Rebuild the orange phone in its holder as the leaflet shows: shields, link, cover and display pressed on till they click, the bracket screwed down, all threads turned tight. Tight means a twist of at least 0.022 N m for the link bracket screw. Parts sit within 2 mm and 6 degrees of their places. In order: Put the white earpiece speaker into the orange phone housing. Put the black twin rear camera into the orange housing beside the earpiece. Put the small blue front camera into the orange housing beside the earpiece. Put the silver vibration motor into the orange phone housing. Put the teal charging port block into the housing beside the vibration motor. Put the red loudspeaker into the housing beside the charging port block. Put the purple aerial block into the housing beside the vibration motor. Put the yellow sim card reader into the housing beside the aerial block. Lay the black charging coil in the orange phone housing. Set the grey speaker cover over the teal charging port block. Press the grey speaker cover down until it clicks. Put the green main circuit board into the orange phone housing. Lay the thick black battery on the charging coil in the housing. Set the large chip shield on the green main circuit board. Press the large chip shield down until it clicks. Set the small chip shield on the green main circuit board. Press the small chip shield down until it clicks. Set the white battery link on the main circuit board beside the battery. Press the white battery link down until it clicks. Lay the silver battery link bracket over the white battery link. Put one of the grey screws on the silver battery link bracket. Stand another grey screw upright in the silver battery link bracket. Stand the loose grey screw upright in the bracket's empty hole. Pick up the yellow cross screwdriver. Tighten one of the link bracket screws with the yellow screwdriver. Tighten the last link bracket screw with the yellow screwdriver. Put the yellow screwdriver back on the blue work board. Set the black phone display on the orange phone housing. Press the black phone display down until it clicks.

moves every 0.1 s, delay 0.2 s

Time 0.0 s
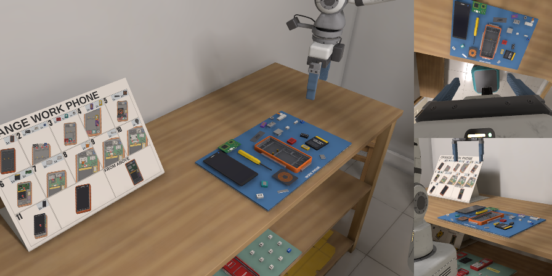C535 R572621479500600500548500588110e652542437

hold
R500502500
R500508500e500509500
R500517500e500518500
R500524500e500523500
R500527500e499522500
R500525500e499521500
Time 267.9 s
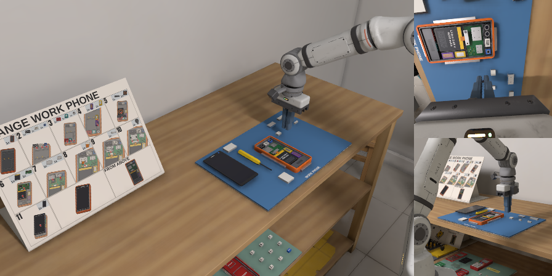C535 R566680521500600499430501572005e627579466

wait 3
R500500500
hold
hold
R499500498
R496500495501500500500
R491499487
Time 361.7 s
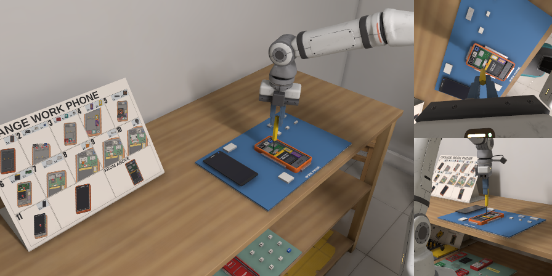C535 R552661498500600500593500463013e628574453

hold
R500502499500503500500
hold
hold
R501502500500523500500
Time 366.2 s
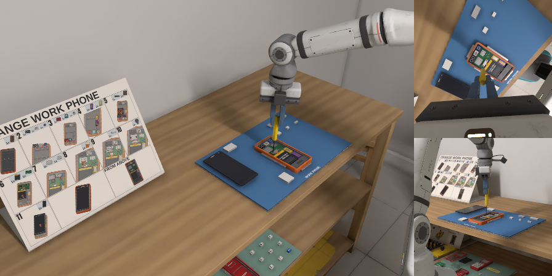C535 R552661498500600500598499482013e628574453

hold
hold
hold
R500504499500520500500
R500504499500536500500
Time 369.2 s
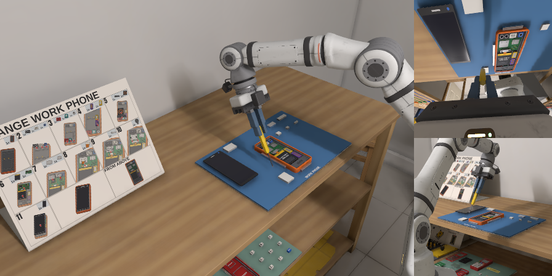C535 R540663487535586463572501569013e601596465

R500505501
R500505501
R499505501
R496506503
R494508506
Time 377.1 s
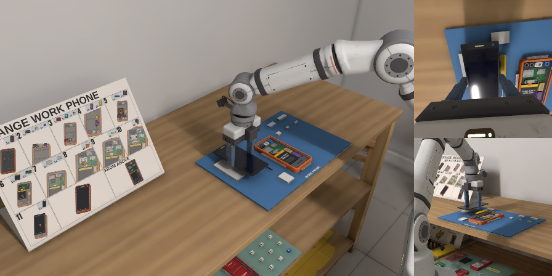C535 R530681485502600500572499570075e609584454

R547499519501500498500
R544500518501500497500
R539500516
R528502511
R517503507500500499500
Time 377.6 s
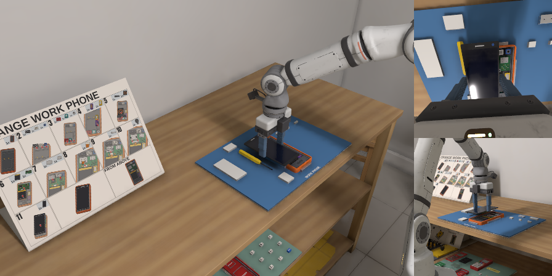C535 R554681495505600500572496570075e623577455

R507504503
R502504501
R501502500
hold
hold
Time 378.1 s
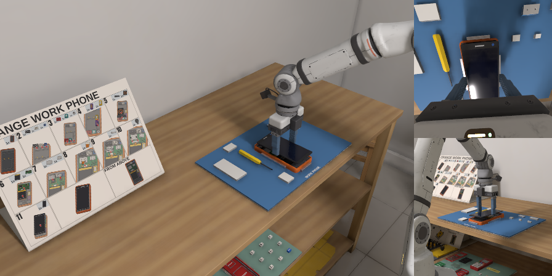C535 R560683498506600500572496570075e625576456

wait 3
R500503500
R500506500
R500506500
R500503500
R499501500
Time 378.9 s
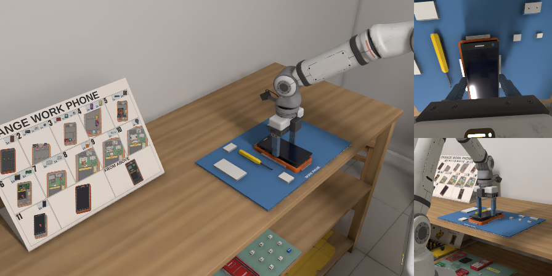C535 R560685498506600500572496570075e624577456

R498500500
R497500500
R497500500
R499501500499500501500
R500501500499500503500
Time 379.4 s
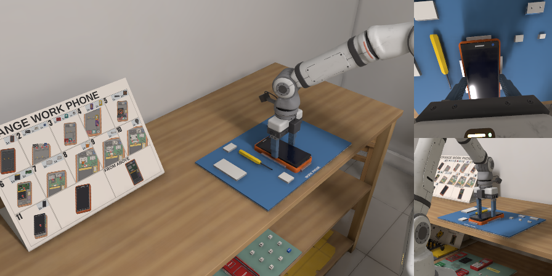C535 R560685498506600500572496569075e623577456

R500502500499500504500
hold
R500501500500500502500
R500501500
R500500500501500501500
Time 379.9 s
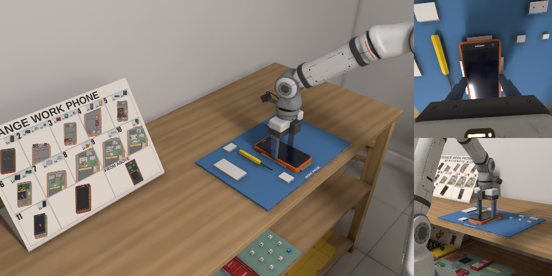C535 R560686498502600499572499569075e624577457

hold
hold
hold
R500500500500500500504
hold
hold
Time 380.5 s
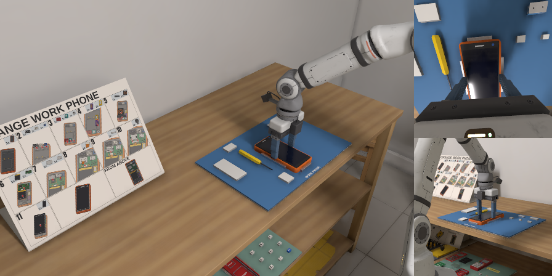C535 R560686498500600500572500570075e625576456

hold
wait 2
R501498500
R501496500
R500494500
R499494500
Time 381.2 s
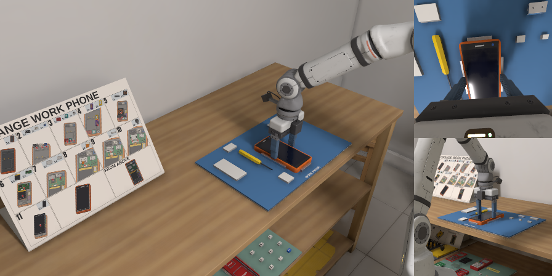C535 R560686498500600500572500570079e625576456

R500496500
hold
R500499500
R500499500
hold
hold
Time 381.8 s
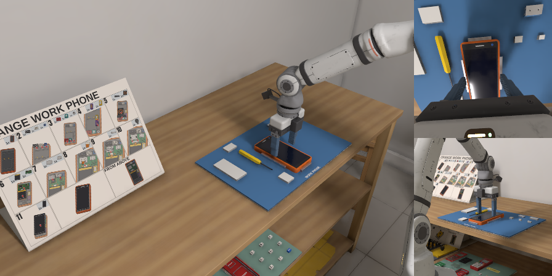C535 R560684498500600500572500570079e626575456

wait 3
R500500500500500500465
R500501500
R500502500
hold
R501501500
R501502500
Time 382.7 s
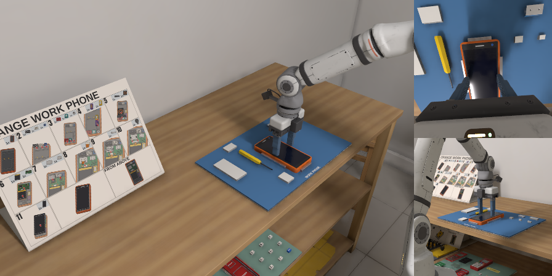C535 R560684498500600500572500570058e626576456

R500503500
R500504500
R500504500
R500503500
R500502500
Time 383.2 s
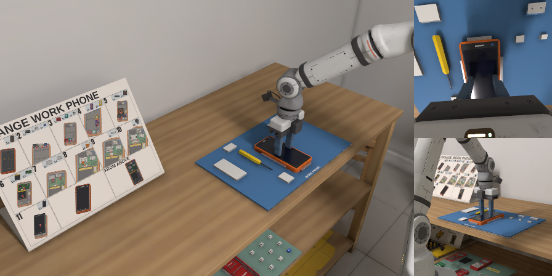C535 R560686498500600500572500570044e625576456

hold
hold
R500506500
R500509500
R500511500
R500514500
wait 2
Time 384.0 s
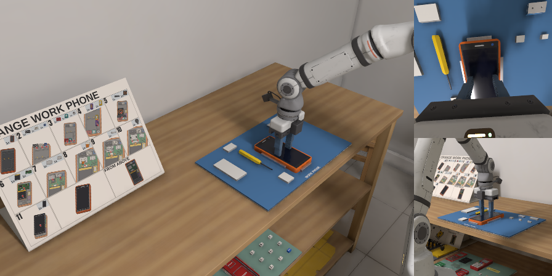C535 R560686498500600500572500569044e625576456

R500509500
R500506500
R500504500
R500502500
hold
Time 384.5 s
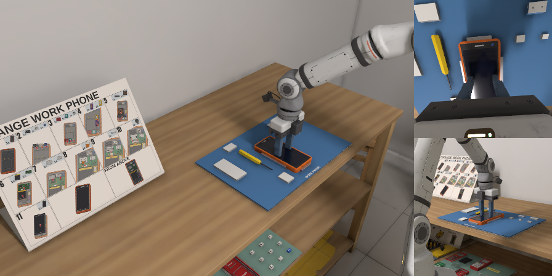C535 R560686498500600500572500569044e625576456

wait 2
R500496500
R501488499
R505472494
R510459489
R512456488
